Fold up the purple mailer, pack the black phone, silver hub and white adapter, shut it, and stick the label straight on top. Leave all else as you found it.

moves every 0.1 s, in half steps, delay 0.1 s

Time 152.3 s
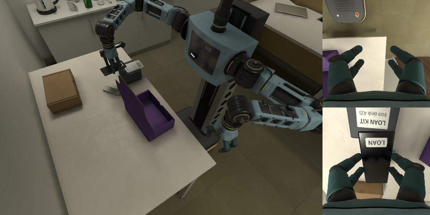C553 R444670449499600500559501419061t519462631i519539631m481539631r481462631e473608519 L565663335500600501550501413059t518538631i519462631m481462631r481538631e641621338

R619498412
R619500412e483476435
R618500411
R612498405
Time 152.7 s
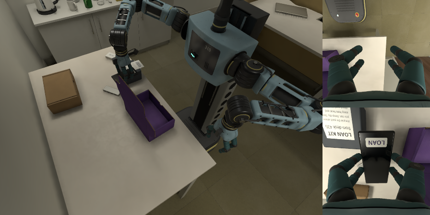C553 R460670436499600500559501419061t519462631i519539631m481539631r481462631e471606513 L565663335500600501550501413059t518538631i519462631m481462631r481538631e641621338

R607498399499502498500
R600500394e493478382
R595500388e500480374
R591498386e509484370
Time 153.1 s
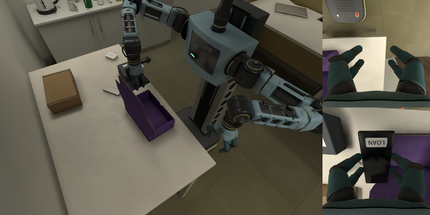C553 R478670418499600501558501419061t519462631i519539631m481539631r481462631e469601492 L565663335500600501550501413059t518538631i519462631m481462631r481538631e641621338

R590498384e518490368
R591500386e528496371
R590500384e536502372
R591500386499502498500e546506375
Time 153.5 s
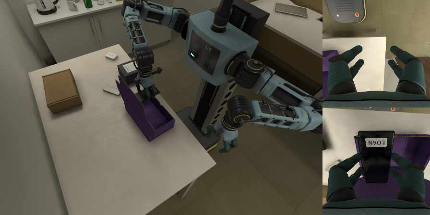C553 R490670401499600501558501419061t519462631i519539631m481539631r481462631e471600476 L565663335500600501550501413059t518538631i519462631m481462631r481538631e641621338

R587498389e552510383
R565498421e542508416
R539498455
hold
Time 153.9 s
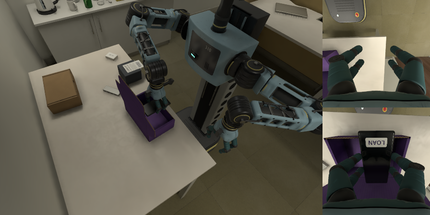C553 R502670385500600501557501418061t519462631i519539631m481539631r481462631e479601457 L566663335500600501550501413059t518538631i519462631m481462631r481538631e641621338

hold
R501498502497500500500
hold
R490512490
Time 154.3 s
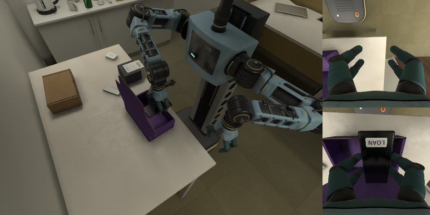C553 R503670384500600500557500418061t519462631i519539631m481539631r481462631e480601455 L565663335500600501550501413059t518538631i519462631m481462631r481538631e641621338

R471534469
R464560462500498500500
R470580470
R485596486e505548476
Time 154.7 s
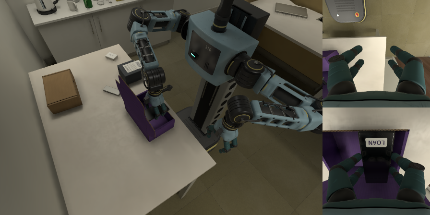C553 R499676379500600500558500418061t519462631i519539631m481539631r481462631e480604453 L565663335500600501550501413059t518538631i519462631m481462631r481538631e641621338

R496612498e505554476
R500610503e504552482
R502596503e505548484
R502566503t500506500i500489499m500489499r500510499
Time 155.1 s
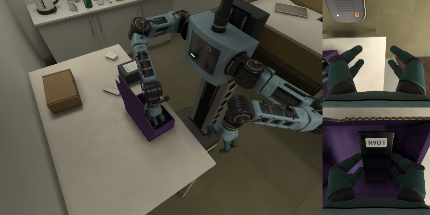C553 R498694378500600501558500419061t519462631i519539631m481539631r481462631e481613449 L565663335500600501550501413059t518538631i519462631m481462631r481538631e641621338

R500536503t500501500i500501500m500501500r500501500
Rt500498500i500502500m500502500r500498500
Rt500496500i500504500m500504500r500496500
R502500503t500496500r500496500
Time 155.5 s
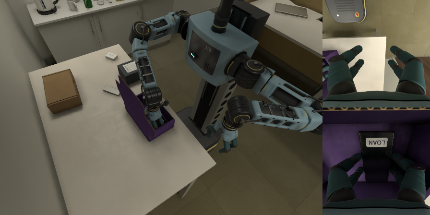C553 R498700378500600500558500419066t519460631i519542631m481542631r481460631e481617448 L565663335500600501550501413059t518538631i519462631m481462631r481538631e641621338

hold
Ri500501500
Rt500499500
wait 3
R500498503
hold
R498498504
hold
hold
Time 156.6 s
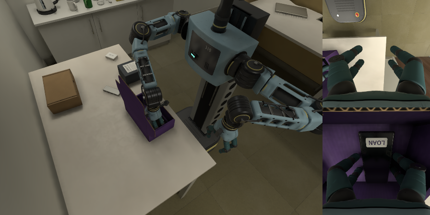C553 R498700378500600500558500419070t519457631i519543631m481543631r481457631e481617448 L565663335500600501550501413059t518538631i519462631m481462631r481538631e641621338

hold
R502454503
R502412503
R500380503e498440517
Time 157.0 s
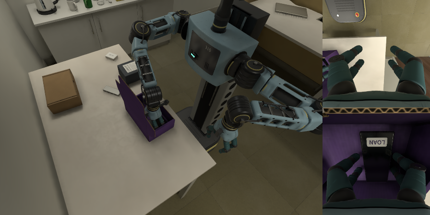C553 R498695378500600500558500419070t519457631i519543631m481543631r481457631e481615449 L565663335500600501550501413059t518538631i519462631m481462631r481538631e641621338

R500376507500502500500t500506500i500495500m500495500r500505500e499438518
R499390526500510500500e493440530
R496410551500518500500i500495500r500505500e481446552
R484434582500526500500t500503500i500495500m500495500r500504500e470452576
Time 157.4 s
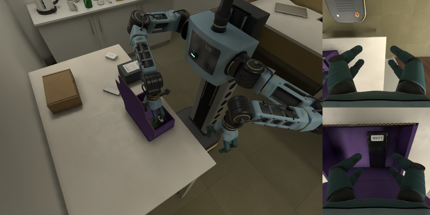C553 R498677381500600500555500416061t519462631i519539631m481539631r481461631e479605454 L566663335500600501550501413059t518538631i519462631m481462631r481538631e641621338

R471454607502532499500t500504500i500495500m500495500r500505500e462460599
R452470619502538499500t500502500i500497500m500497500r500502500e460470613
R437484623502540499500t500505500i500492499m500493499r500508499e463480621
R426492621502542499500t500499500i500499500m500499500r500499500e469490621
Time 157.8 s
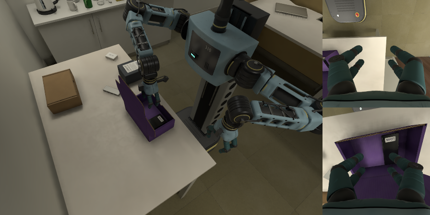C553 R491671398500600499538499408053t519466631i519534631m481535631r481466631e473599471 L565663335500600501550501413059t518538631i519462631m481462631r481538631e641621338

R422498619502544499500i500501500m500501500r500499500e476498624
R419500619502544499500e485504622
R419500619503544500500e493508623
R415500617503544500500e501510617
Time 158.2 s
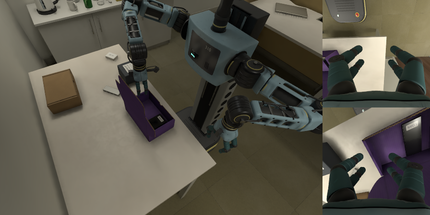C553 R480670414500600499518499402054t519465631i519535631m481535631r481465631e470598486 L565663335500600501550501413059t518538631i519462631m481462631r481538631e641621338

R410500610503544500500
R400502596502544499500
R389502579502544499500
R377502553501544502500
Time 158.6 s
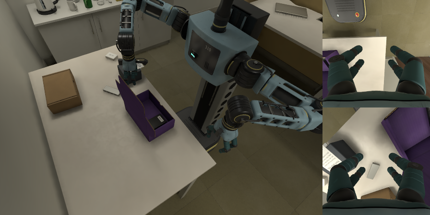C553 R466670431500600499494499400055t519464631i519535631m481535631r481465631e471601505 L565663335500600501550501413059t518538631i519462631m481462631r481538631e641621338

R369502532501544502500e497510500
R363502508501544502500e490506467
R368502492501542502500e487504447
R404502490501530502500
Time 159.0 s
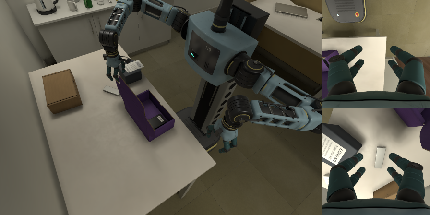C553 R442670435501600500468500405055t519464631i519535631m481535631r481465631e470603505 L565663335500600501550501413059t518538631i519462631m481462631r481538631e641621338

hold
hold
hold
R498500501500502503500
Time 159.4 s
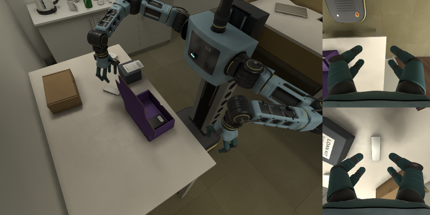C553 R436670434501600500461500408055t519464631i519535631m481535631r481465631e469604502 L565663335500600501550501413059t518538631i519462631m481462631r481538631e641621338

hold
hold
hold
R498546504t500502500i500497500m500497500r500503500
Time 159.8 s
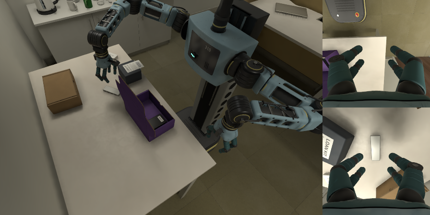C553 R435670434500600500461500408055t519464631i519535631m481535631r481465631e469604502 L565663335500600501550501413059t518538631i519462631m481462631r481538631e641621338

R494592505t500507500i500490499m500490499r500510499
R494632505t500503500i500496500m500496500r500504500
R495642504t500508499i500489498m500489498r500511498e486554478
R498626504t500499500i500503500m500503500r500497500e490546480
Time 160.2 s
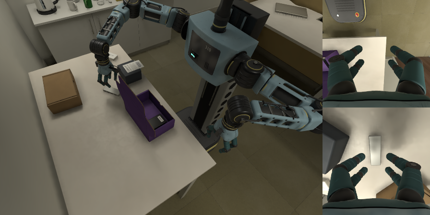C553 R434687434500600500461500408043t519470631i519528631m481529631r481472631e467611500 L565663335500600501550501413059t518538631i519462631m481462631r481538631e641621338

R501600504e493536480
R502562503i500506501m500506501r500494501
hold
hold
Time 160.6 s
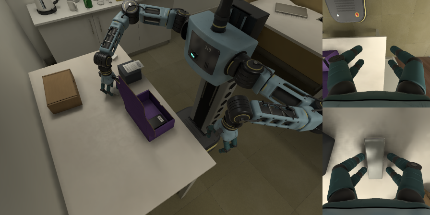C553 R434700434500600500461500408048t519468631i519532631m481532631r481468631e466615497 L565663335500600501550501413059t518538631i519462631m481462631r481538631e641621338

Rt500505500i500495500m500495500r500505500
Ri500495500r500505500
Ri500495500m500495500r500505500
Rt500505500i500495500m500495500r500505500
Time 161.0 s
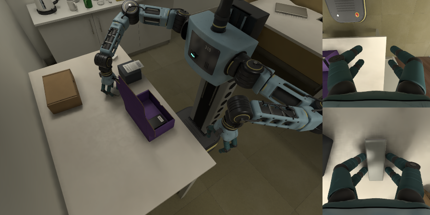C553 R434701434500600500461500408040t519472631i519528631m481529631r481472631e466615497 L565663335500600501550501413059t518538631i519462631m481462631r481538631e641621338

Rt500505500i500495500m500495500r500505500
Rt500501500i500499500m500499500r500501500
Rt500504499i500491498m500491498r500508498
Rt500509497i500483495m500484495r500516495
Rt500513496i500479493m500479493r500521493
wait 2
R501454502
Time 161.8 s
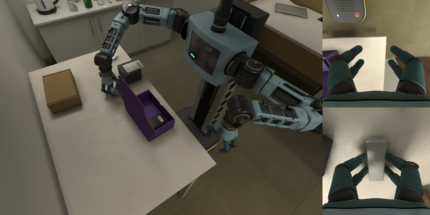C553 R434701434500600500461500408035t519475631i519525631m481525631r481475631e466615497 L565663335500600501550501413059t518538631i519462631m481462631r481538631e641621338

R501410502
R501376502
R504370502e512450519
R525386506500506500500e513450520
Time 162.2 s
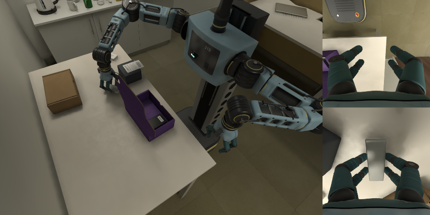C553 R434688434500600500461499408035t519475631i519525631m481525631r481475631e468610501 L565663335500600501550501413059t518538631i519462631m481462631r481538631e641621338

R552408509502512499500
R587434512502520499500
R613454510502524499500
R631470501500526500500
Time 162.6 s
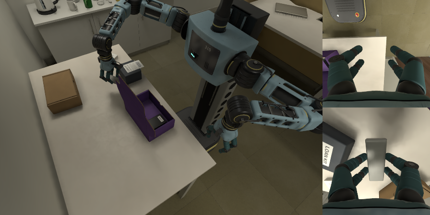C553 R443673435499600500455500411035t519475630i519525631m481525631r481475631e470603507 L565663335500600501550501413059t518538631i519462631m481462631r481538631e641621338

R636482485499528498500e510476507
R633490460499530498500e504472472
R622496435500530497500e499470438
R610498414500532497500e496472408
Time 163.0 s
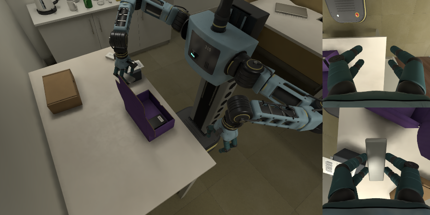C553 R463670432499600500441499419035t519475630i519525631m481525631r481475631e471599505 L565663335500600501550501413059t518538631i519462631m481462631r481538631e641621338

R600500400500532497500e498474388
R592500390499532498500e504478376
R587500384499530498500e512484370
R577500376499530498500e520492367
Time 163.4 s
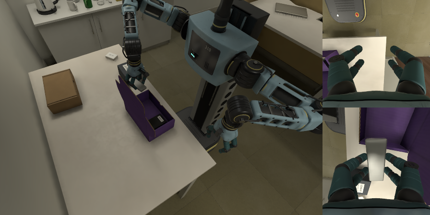C553 R477670418499600501430500429035t519475630i519525631m481525631r481475631e471596492 L565663335500600501550501413059t518538631i519462631m481462631r481538631e641621338

R564500379497530500500e526500372
R544500409497522500500e523504407
Re514504449
R511500482
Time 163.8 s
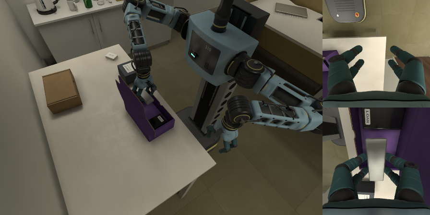C553 R487670399500600501419500441035t519475630i519525631m481525631r481475631e475595472 L565663335500600501550501413059t518538631i519462631m481462631r481538631e641621338

hold
hold
hold
hold
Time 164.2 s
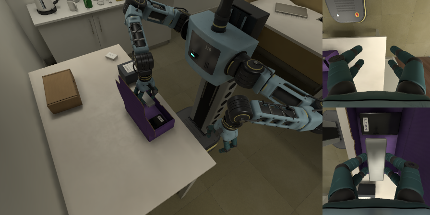C553 R489670397500600500418500442035t519475630i519525631m481525631r481475631e475595469 L565663335500600501550501413059t518538631i519462631m481462631r481538631e641621338

R478526497
R457552493500498500500
R458578494
R473590498e492544479
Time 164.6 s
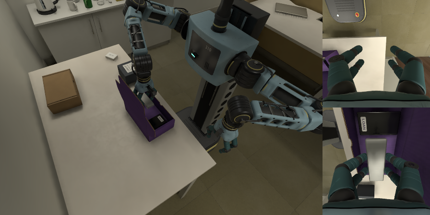C553 R485675395500600500418500442035t519475630i519525631m481525631r481475631e474599468 L566663335500600501550501413059t518538631i519462631m481462631r481538631e641621338

R490604500e495546476
R498612501e497550472
R501600504e496548478
R501578504t500509498i500485496m500485496r500515496e498538481
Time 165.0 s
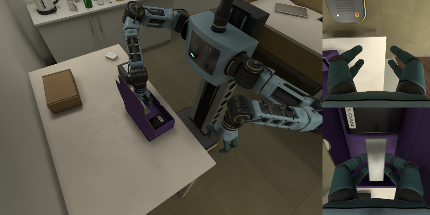C553 R483689395500600500419500442035t519475630i519525631m481525631r481475631e473605465 L565663335500600501550501413059t518538631i519462631m481462631r481538631e641621338

R500546503t500503499i500495499m500495499r500505499
Rt500499500i500501500m500501500r500499500
Rt500497500i500503500m500503500r500497500
R502500503
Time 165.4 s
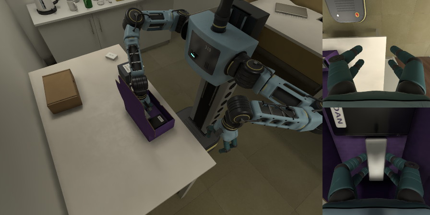C553 R483700395500600500419500442037t519474631i519527631m481527631r481474631e473610463 L565663335500600501550501413059t518538631i519462631m481462631r481538631e641621338

Rr500498500
Rt500499500i500501500m500501500
Rt500499500i500501500m500501500
Rr500499500
Rm500501500
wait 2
R500454503
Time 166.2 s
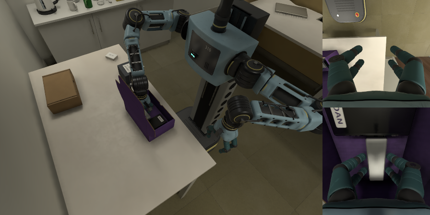C553 R483700395500600500419500442042t519471631i519529631m481529631r481471631e473610463 L565663335500600501550501413059t518538631i519462631m481462631r481538631e641621338

R500410503t500499500
R501378502
R500374507t500493500i500506500m500506500r500494500e507440530
R499392531500508500500t500482500i500518500m500518500r500482500
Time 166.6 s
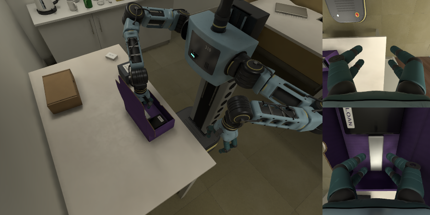C553 R483684395500600500419499442045t519469631i519530631m481530631r481470631e473603467 L565663335500600501550501413059t518538631i519462631m481462631r481538631e641621338

R494412562502516499500t500479500i500522500m500521500r500478500
R486438594502522499500t500485500m500517500r500483500
R471456617502526499500
R454474628500530500500e491484627
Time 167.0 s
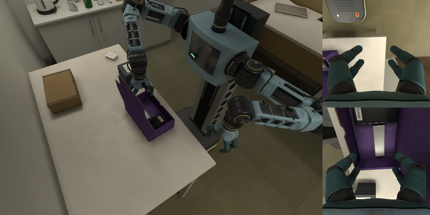C553 R481673404500600500414499448084t519449631i519550631m481549631r481450631e473596475 L566663335500600501550501413059t518538631i519462631m481462631r481538631e641621338

R441484630502532499500e498492630
R432494629502532499500
R425498627502532499500
R423500626502534499500
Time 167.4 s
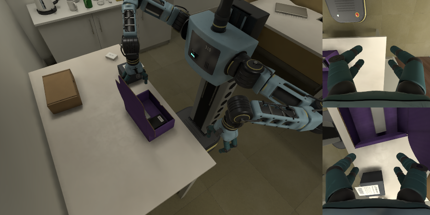C553 R472670424500600499407500464087t519448631i519552631m481552631r481448631e472595496 L565663335500600501550501413059t518538631i519462631m481462631r481538631e641621338

R423500626503534500500e515548619
R423500626503534500500e520560613
R422502629503534500500e526568608
R422502629503534500500
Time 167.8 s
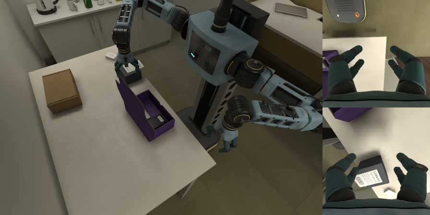C553 R459670444500600499402500481087t519448631i519552631m481552631r481448631e474601516 L565663335500600501550501413059t518538631i519462631m481462631r481538631e641621338

R425502630503534500500
R425502630503534500500
R428502630503534500500
R426502631503534500500
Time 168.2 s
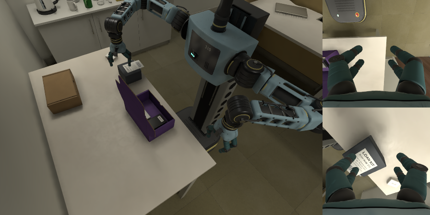C553 R446670466500600499400500502087t519448631i519552631m481552631r481448631e482613534 L565663335500600501550501413059t518538631i519462631m481462631r481538631e641621338

R429502632503534500500
R429502632503534500500
R429502632503534500500
R432502632503534500500
